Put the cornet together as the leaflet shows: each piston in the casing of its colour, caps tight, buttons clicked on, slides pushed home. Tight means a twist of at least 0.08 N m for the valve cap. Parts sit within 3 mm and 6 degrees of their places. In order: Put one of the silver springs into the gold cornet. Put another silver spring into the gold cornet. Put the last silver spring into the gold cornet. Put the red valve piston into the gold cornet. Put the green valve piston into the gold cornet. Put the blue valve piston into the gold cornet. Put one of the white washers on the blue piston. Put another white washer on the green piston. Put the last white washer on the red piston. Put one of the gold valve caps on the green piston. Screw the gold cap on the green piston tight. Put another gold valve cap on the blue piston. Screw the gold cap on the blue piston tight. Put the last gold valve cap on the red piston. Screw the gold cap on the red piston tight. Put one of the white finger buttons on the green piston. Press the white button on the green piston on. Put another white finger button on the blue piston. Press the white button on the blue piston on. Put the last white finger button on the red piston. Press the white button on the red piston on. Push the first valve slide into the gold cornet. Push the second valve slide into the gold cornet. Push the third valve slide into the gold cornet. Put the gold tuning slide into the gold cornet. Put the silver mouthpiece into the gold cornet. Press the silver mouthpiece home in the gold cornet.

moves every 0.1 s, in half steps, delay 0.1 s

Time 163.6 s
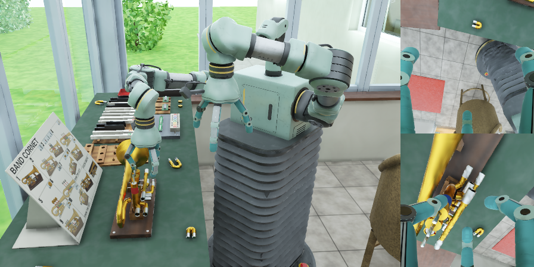C524 R457640493500600499600500506058t500462647i532518647m468519647e445585563 L512589452500600500427500568142t500582647i571459647m429459647e581550458

R445500478
R462498440t500496501
R507496437t500493501
R542496462
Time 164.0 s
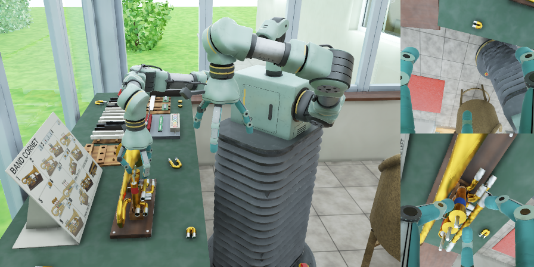C524 R450641490500600500600500506054t500470645i532518647m468519647e446585561 L512589452500600500427500568142t500582647i571459647m429459647e581550458

R545496500
R527496527
R514498542
R514498547t500507499
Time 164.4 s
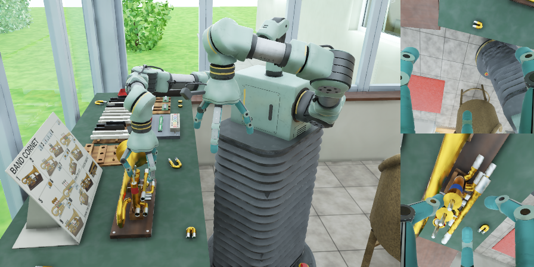C524 R455641487499600499600501507063t500455647i532518647m468519647e448585557 L513589451500600500427500568142t500582647i571459647m429459647e581550458

R522498541t500511499
R523500531t500514499
R493500523t500515498
R458500514t500512498
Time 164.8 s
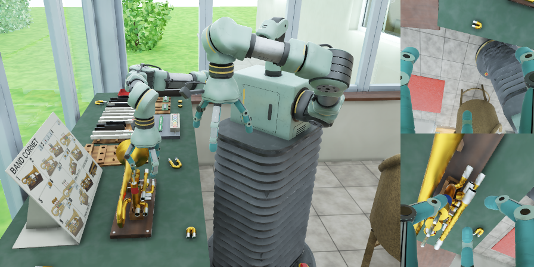C524 R457640493500600499600500506059t500462647i532518647m468519647e445585563 L512589452500600500427500568142t500582647i571459647m429459647e581550458

R446498476t500504499
R462498440t500496501
R507496437t500494501
R542498462
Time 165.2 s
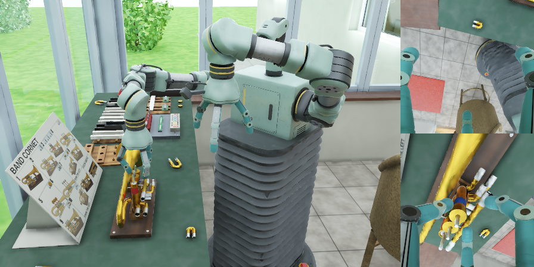C524 R450641488500600500600500507055t500467646i532518647m468519647e446585561 L512589452500600500427500568142t500582647i571459647m429459647e581550458

R545496500
R527496527
R514498542
R514500547t500507499
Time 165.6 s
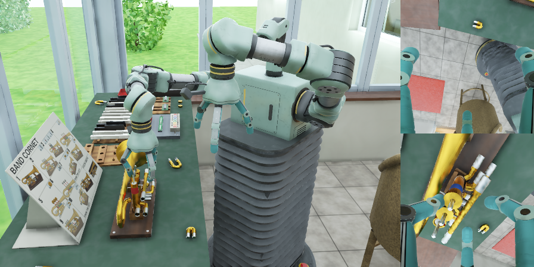C524 R455640487499600499600501507063t500456648i532518647m468519647e448584557 L513589451500600500427500568142t500582647i571459647m429459647e581550458

R522500541t500511499
R523498531t500514498
R494498524t500515498
R460498515t500512498
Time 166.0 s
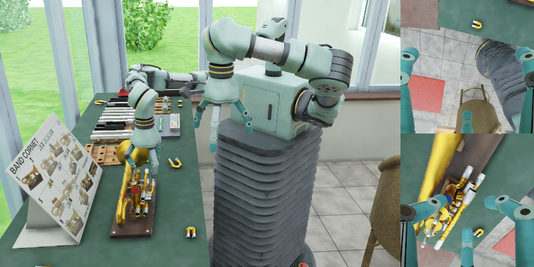C524 R457641493500600499600500506059t500461647i532518647m468519647e445585563 L512589452500600500427500568142t500582647i571459647m429459647e581550458

R446500476t500505499
R462498440t500497501
R507498437t500494501
R542498462
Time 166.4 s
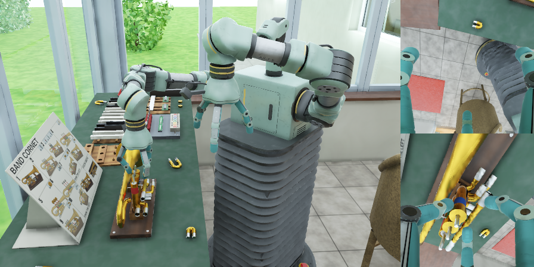C524 R450641488501600500600499507055t500467646i532518647m468519647e446585561 L512589452500600500427500568142t500582647i571459647m429459647e581550458

R544496501
R527496527
R514496542
R514498547t500507499
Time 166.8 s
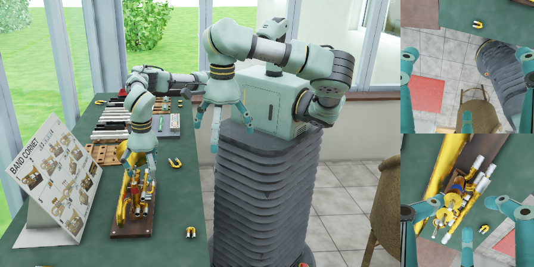C524 R455641486499600499600501507062t500457647i532518647m468519647e448584557 L513589451500600500427500568142t500582647i571459647m429459647e581550458

R522498541t500511499e484514524
R525498530t500513498
R494498524t500514498
R458498514t500512498
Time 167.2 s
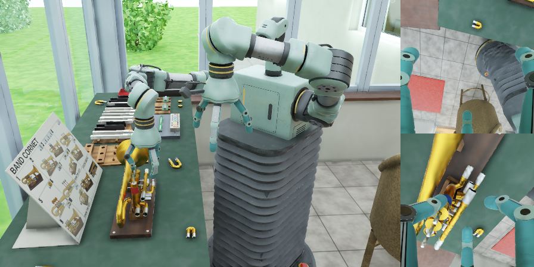C524 R457641493500600499600500506059t500461647i532518647m468519647e445585563 L512589452500600500427500568142t500582647i571459647m429459647e581549458

R445498478t500505499
R462498440t500497501
R507498437t500494501
R542498462
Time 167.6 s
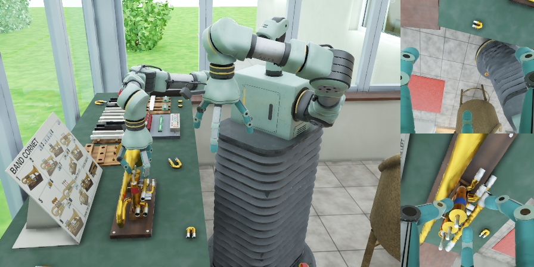C524 R450641489501600500600499507055t500467646i532518647m468519647e446585561 L512589452500600500427500568142t500582647i571459647m429459647e581550458

R545496500
R529496525
R514498542
R513500546t500507499
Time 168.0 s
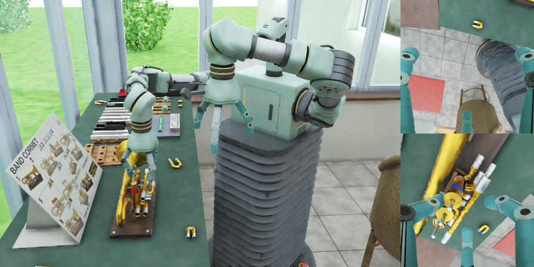C524 R455641487499600499600501507063t500456648i532518647m468519647e448585557 L513589451500600500427500568142t500582647i571459647m429459647e581549458

R522498541t500511499
R523498531t500514498
R494498524t500515498
R460498515t500513498
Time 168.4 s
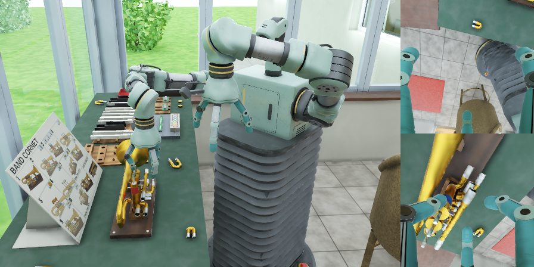C524 R457641493500600499600500506059t500461647i532518647m468519647e445585563 L512589452500600500427500568142t500582647i571459647m429459647e581549458

R446498476
R457498440t500497500
R480498437t500494501
R495498461t500494501
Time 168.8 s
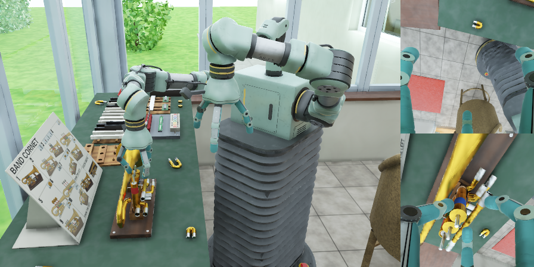C524 R450641489501600500600499507055t500468646i532518647m468519647e446585561 L512589452500600500427500568142t500582647i571459647m429459647e581550458

hold
hold
Rt500499500
hold
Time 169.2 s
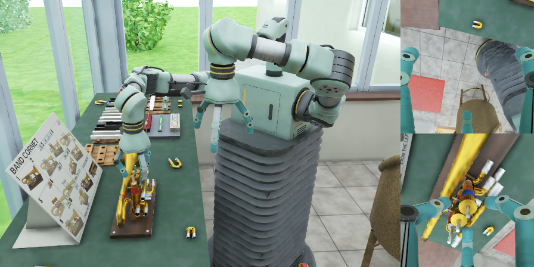C524 R450641485500600500600500507058t500464647i532518647m468519647e448585556 L513589452500600500427500568142t500582647i571459647m429459647e581550458

R513498501
R533498502
R542496510
R534496522
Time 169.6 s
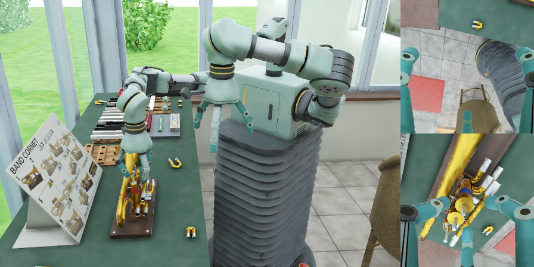C524 R452641485500600500600500507058t500463647i532518647m468519647e449585556 L512589452500600500427500568142t500582647i571459647m429459647e581550458

R518496534
R508498542
R494498540t500507499
R475498526t500509499
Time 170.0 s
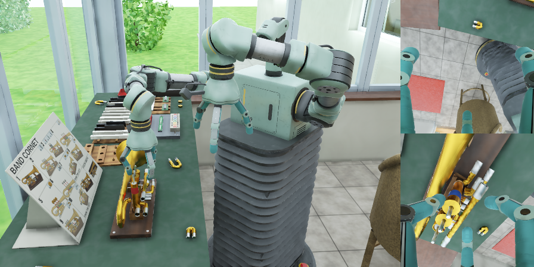C524 R454641490499600499600501507063t500456647i532518647m468519647e446585560 L512589451500600500427500568142t500582647i571459647m429459647e581550458

R466496499t500509499
R475498470t500504499
R496498462t500499500
R515498474502500501500
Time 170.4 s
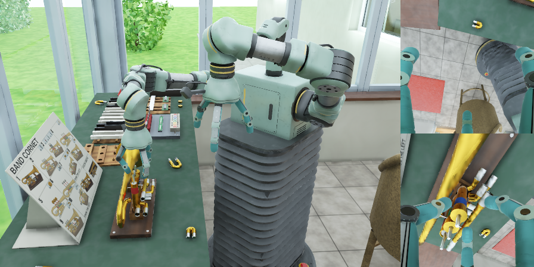C524 R450640490500600499600500507056t500466646i532518647m468519647e446585561 L513589452500600500427500568142t500582647i571459647m429459647e581549458

R526498491
R531496504
R529496507t500499500
R520498507
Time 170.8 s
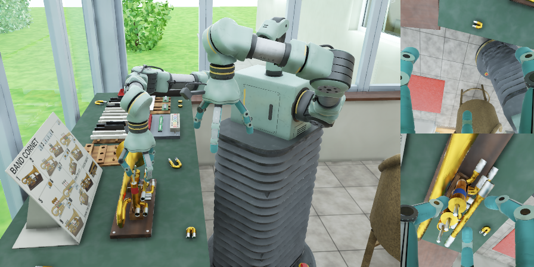C524 R453641487499600500600501507060t500461647i532518647m468519647e448585557 L513589452500600500427500568142t500582647i571459647m429459647e581550458

R512498508
R509498511t500507499
R508498512t500508499
R507498514t500510499
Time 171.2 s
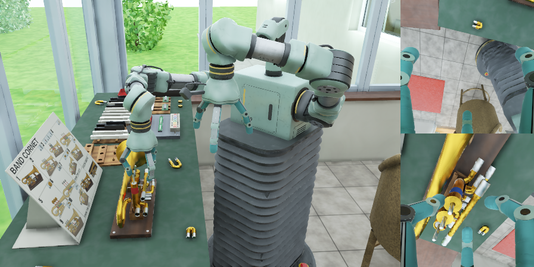C524 R455641487499600500600501507062t500457647i532518647m468519647e448585558 L512589452500600500427500568142t500582647i571459647m429459647e581549458

R507498514t500511499
Rt500513498
Rt500513498
Rt500514497
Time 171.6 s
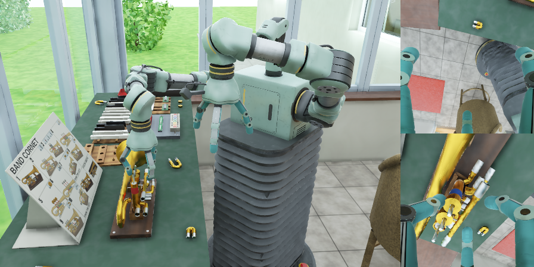C524 R454640488499600499600501507062t500457648i532518647m468519647e447585559 L512589452500600500427500568142t500582647i571459647m429459647e581549458

Rt500515497
Rt500516497
Rt500517496
Rt500517496
Rt500518496
R512498511t500518496
Rt500518495
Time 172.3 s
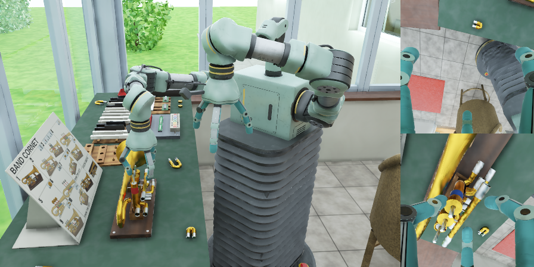C524 R454641488499600499600501507060t500460647i532518647m468519647e447585559 L512589452500600500427500568142t500582647i571459647m429459647e581549458

R512498513t500519495
R512498513
Rt500519495
Rt500520495
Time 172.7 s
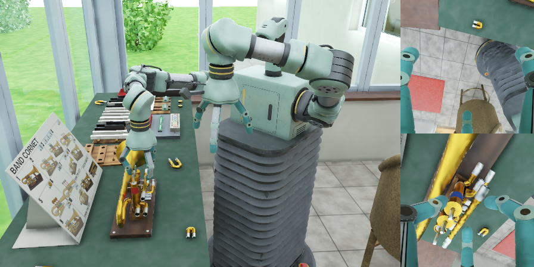C524 R453641489499600499600501507060t500460647i532518647m468519647e447585560 L512589452500600500427500568142t500582647i571459647m429459647e581549458

hold
Rt500520494
Rt500520494
Rt500520494
R510496504t500520494
R496494499t500521494
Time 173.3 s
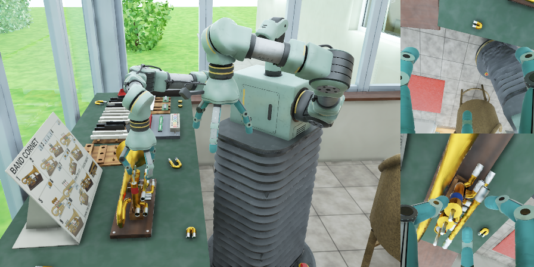C524 R453641489499600499600502507059t500462647i532518647m468519647e446585560 L512589452500600500427500568142t500582647i571459647m429459647e581549458

R487482499t500506499i492496500m508496500
R485458508501502498500t500505499i494496499m506496499
R480444538500506500500t500515495i478487491m522487491
R468446579500510500500t500532485i462478475m538478475
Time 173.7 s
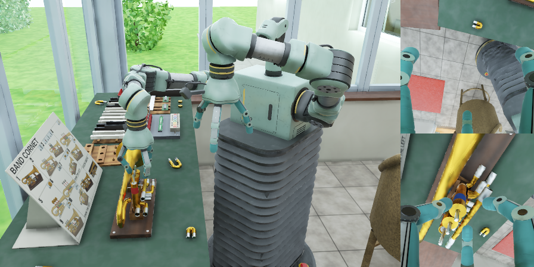C524 R451639489500600500600500507048t500467646i528516647m472516647e447583560 L512589452500600500427500568142t500582647i571459647m429459647e581549458

R456458616500514500500t500538477i456475462m543475462
R451464641498518499500t500491506i511507508m489507508
R449468652500520500500t500483510i518512512m482512512
R449470655501520498500
